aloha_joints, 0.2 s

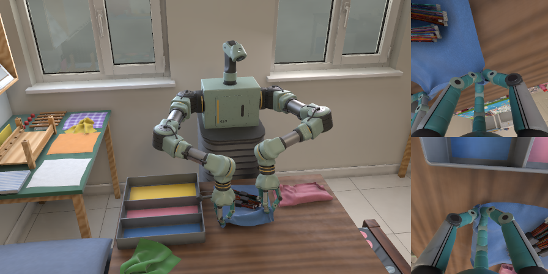R joints 90 22 -99 78 -121 93 56, 596 -112 42, 10 0 -99, -89 45 -9, 0, tips 0 -6 148, 8 4 148, -1 9 146. L joints 97 20 -107 94 -127 84 146, 580 71 69, 30 1 -95, -6 100 -1, 4, tips 0 15 146, 0 0 145, -12 -7 146. Torso joints 242. Base. Camera 1643 -266 973, -88 8 -47, 10 100 -2
[1.702, 0.350, -1.866, 1.639, -2.208, 1.475, 2.557, 0.03, 0.000, 0.015, 0.146, 0.000, 0.000, 0.145, -0.012, -0.007, 0.146, 1.575, 0.380, -1.734, 1.369, -2.107, 1.616, 0.985, 0.00, 0.000, -0.006, 0.148, 0.008, 0.004, 0.148, -0.001, 0.009, 0.146, 0.242, 0.000, 0.000, 0.000]

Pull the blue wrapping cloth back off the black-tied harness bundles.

[1.678, 0.362, -1.894, 1.676, -2.343, 1.423, 2.630, 0.00, 0.000, 0.004, 0.141, -0.011, 0.006, 0.137, 0.002, 0.001, 0.138, 1.576, 0.380, -1.734, 1.369, -2.106, 1.617, 0.985, 0.25, 0.000, 0.022, 0.129, -0.023, -0.014, 0.120, 0.025, -0.015, 0.119, 0.241, 0.000, 0.000, 0.000]
